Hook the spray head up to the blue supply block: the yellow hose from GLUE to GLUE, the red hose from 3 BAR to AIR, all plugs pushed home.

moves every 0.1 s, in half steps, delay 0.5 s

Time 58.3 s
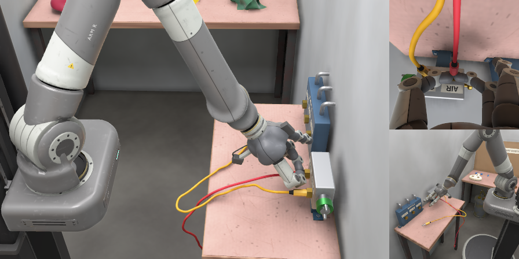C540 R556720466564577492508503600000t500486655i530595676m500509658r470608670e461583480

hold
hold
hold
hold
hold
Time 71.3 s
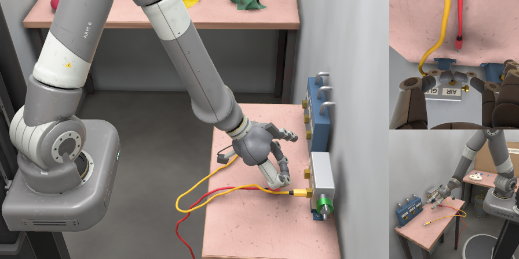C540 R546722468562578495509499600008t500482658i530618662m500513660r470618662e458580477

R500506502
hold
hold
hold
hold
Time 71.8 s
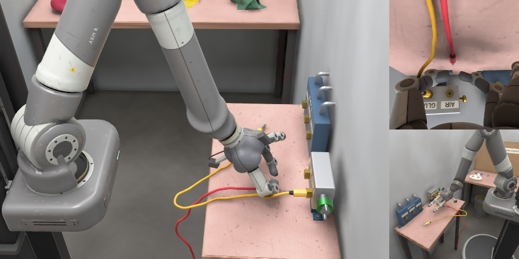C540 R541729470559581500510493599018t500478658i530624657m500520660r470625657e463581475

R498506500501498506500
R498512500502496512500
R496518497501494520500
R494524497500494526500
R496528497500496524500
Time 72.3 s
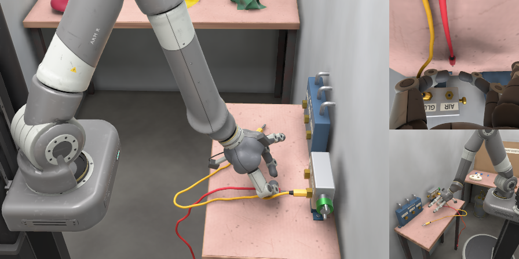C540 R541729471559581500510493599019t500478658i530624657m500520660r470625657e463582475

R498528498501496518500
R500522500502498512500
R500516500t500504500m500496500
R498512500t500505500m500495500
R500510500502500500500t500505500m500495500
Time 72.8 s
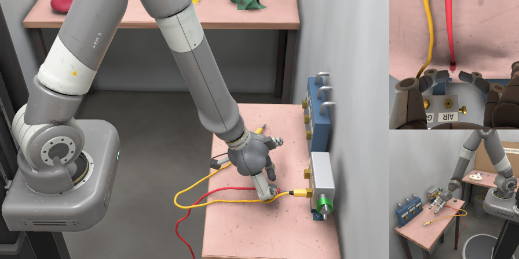C540 R540734470545590502506495600019t500478658i530624657m500520660r470625657e469582468

R500508500t500501500m500498500
R500506500t500505497i500498502m500490495r500498502
Rt500511493i500496504m500480488r500494505
Rt500516490i500493506m500473482r500492507
Rt500516491i500492506r500492506
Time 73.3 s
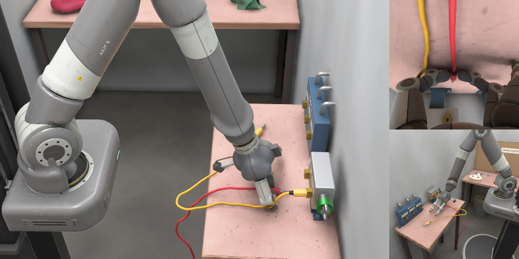C540 R539739470537593502505495600013t500480658i530624657m500517660r470625657e473585465

Ri500492506m500475484r500492506
Rt500516491i500492506r500492506
R501500496r500492505
R499492496i500492506m500474484r500492505
R494476497t500516491i500492506r500493504
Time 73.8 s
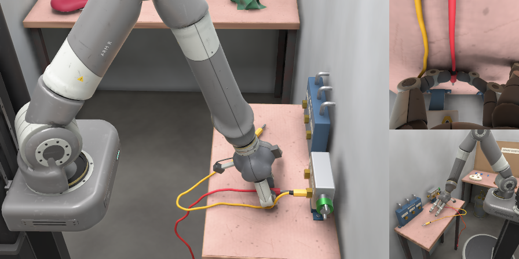C540 R539739470537593503505495600009t500482657i530623658m500514659r470619662e473585465

R490460498496502497500i500492506m500474483r500492504
R490448496495502495500t500517490i500492505r500493504
R491444494493504495500i500492505r500493503
R497452491490504496500i500492505r500494503
R507464493488504496500i500492504
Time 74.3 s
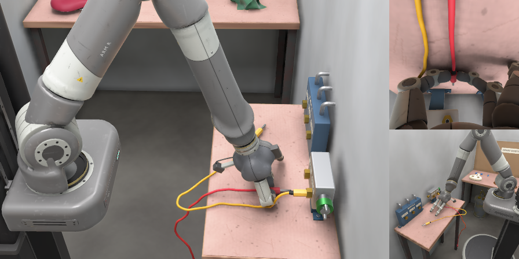C540 R539738470537593503506494600009t500482657i530616663m500514660r470607670e471583464

R515476494490504496500i500492504
R515488496i500493504
R509496497
R504500499i500496502r500499500
R502500500
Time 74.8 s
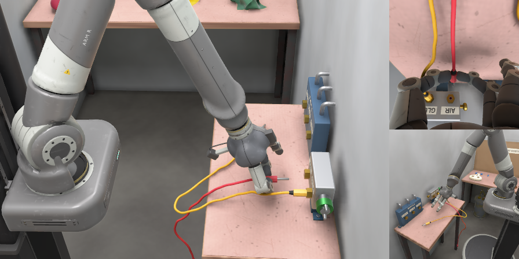C540 R537725468540591496508500600009t500482657i530605671m500514660r470596676e456577471

hold
hold
hold
hold
hold
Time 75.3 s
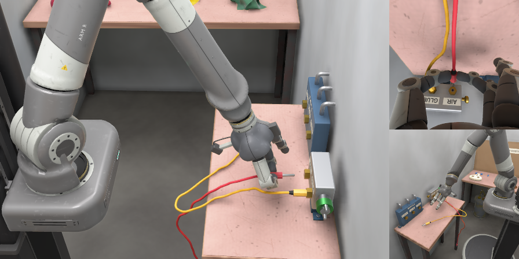C540 R539722468541591493510503599009t500482657i530596676m500514660r470594676e456577473

hold
hold
hold
hold
hold
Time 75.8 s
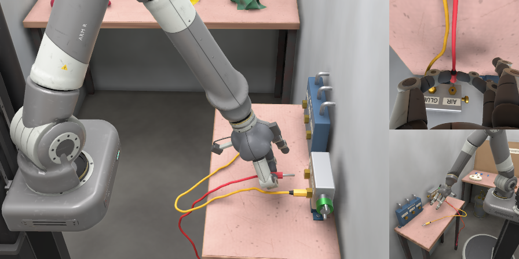C540 R539722468541591493510503599009t500482657i530595676m500514660r470594676e456577473

hold
hold
hold
hold
hold
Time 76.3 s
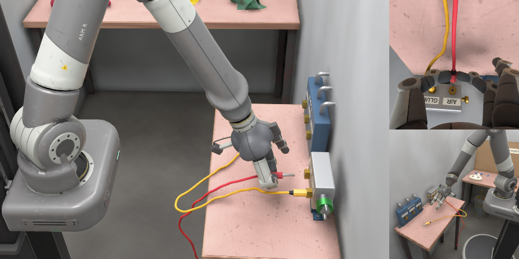C540 R539722468541591493510503599009t500482657i530595676m500514660r470594676e456577473

hold
hold
hold
hold
hold
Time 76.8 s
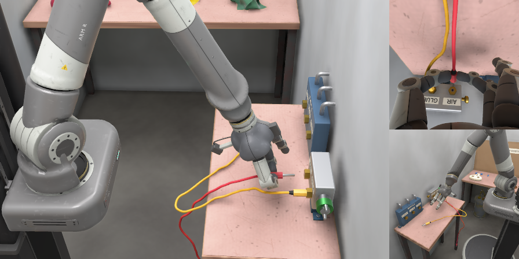C540 R539722468541591493510503599009t500482657i530595676m500514660r470594676e456577473

hold
R502498500
R508496499500500502500
R514492498501502506500
R521490497501502508500
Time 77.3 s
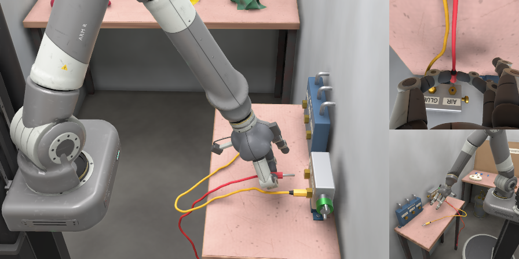C540 R539722468541591493510503599009t500482657i530595676m500514660r470594676e456577473

R523490498501502508500
R518494499
R514496498
R511498498
R508500499
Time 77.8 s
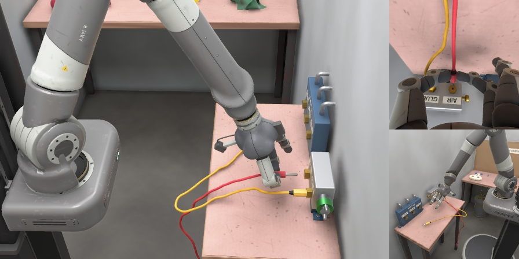C540 R542721467538592493511503599009t500482657i530595676m500514660r470594676e457577471

hold
hold
hold
hold
hold
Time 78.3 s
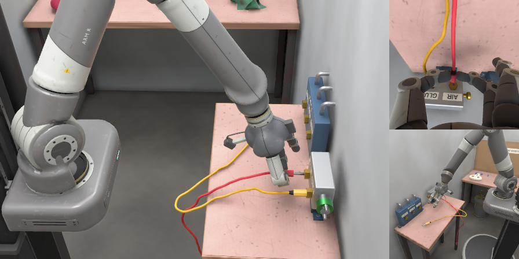C540 R546720467536593493511503599009t500482657i530595676m500514660r470594676e460578470

hold
R506500499
R514500498
R519500497
R519498497
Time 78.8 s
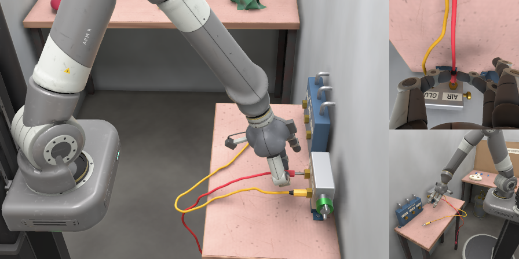C540 R546720467536593493511503599009t500482657i530595676m500514660r470594676e460578470

R514498498
hold
hold
hold
hold
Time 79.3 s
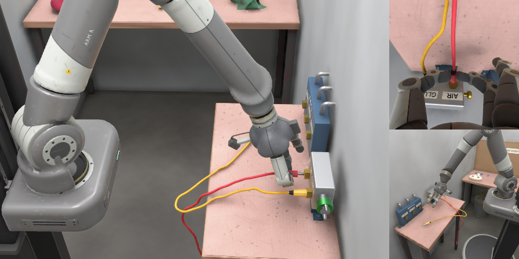C540 R549720467536593493511504599009t500482657i530595676m500514660r470594676e462579469

hold
hold
hold
hold
hold
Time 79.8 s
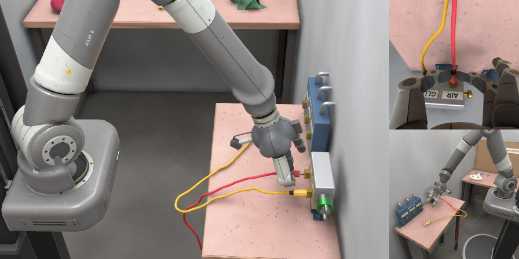C540 R549720467536593493511504599009t500482657i530595676m500514660r470594676e462579469

hold
R516498499
R527498496
R535498498
R535500498
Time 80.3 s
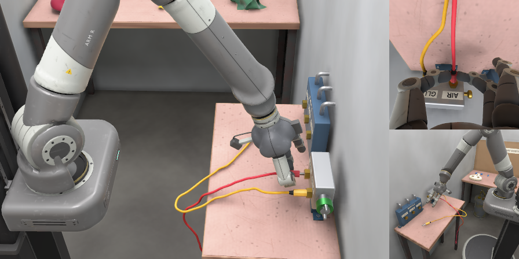C540 R549720467536593493511504599009t500483657i530595676m500514660r470594676e462579469

R525498498
R523498498
hold
hold
hold
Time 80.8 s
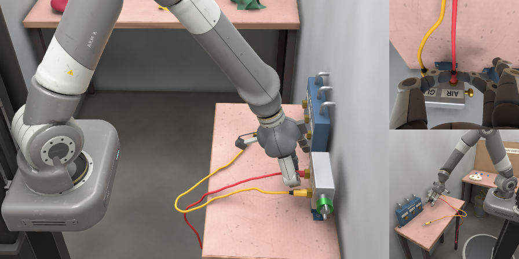C540 R553720466535593493511504599009t500483657i530595676m500514659r470594676e465580469

hold
hold
hold
R508498499
R498498500
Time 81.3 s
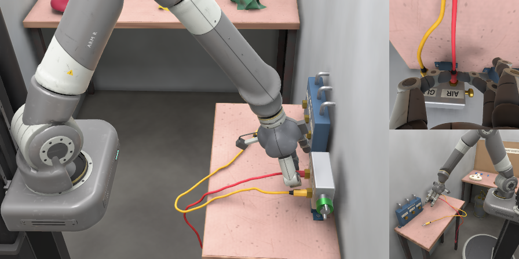C540 R553720466536593493511504599009t500483657i530595676m500514659r470594676e465581469

R496498499
R496498499
hold
hold
hold
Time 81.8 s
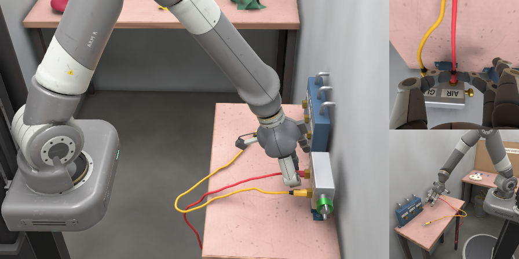C540 R552720467536593493511503599009t500483657i530595676m500514660r470594676e464580469

hold
hold
R500500498t500509495m500485492
R504500499t500500499m500499500
Rt500498500m500501500
